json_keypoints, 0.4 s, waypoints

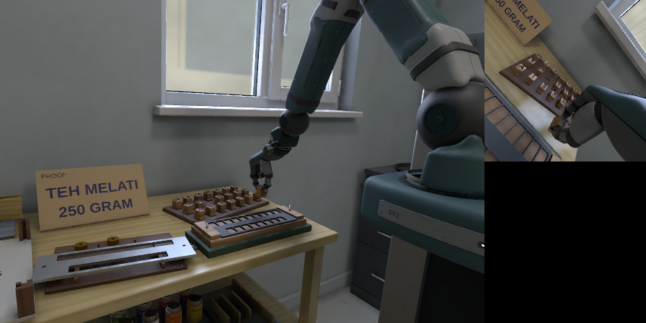R 42 -495 104, -10 -1 -100, 7 -100 0, 9, tips 15 29 124, 15 61 125, 6 45 63. Base. Camera 608 217 365, -56 -81 -20, -83 56 5
{"arm": {"points": [53.2, -494.4, 223.4, 40.8, -481.1, 103.9, 42.8, -509.8, 103.9], "thumb": [15.4, 29.3, 123.9], "index": [15.4, 61.3, 125.1], "middle": [6.3, 44.9, 62.8]}, "base": [0.0, 0.0, 0.000]}

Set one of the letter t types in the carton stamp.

{"arm": {"points": [23.5, -454.0, 222.3, 12.0, -444.3, 102.8, 12.1, -464.3, 102.8], "thumb": [16.0, 38.9, 121.4], "index": [17.3, 51.4, 121.9], "middle": [6.3, 44.9, 62.7]}}
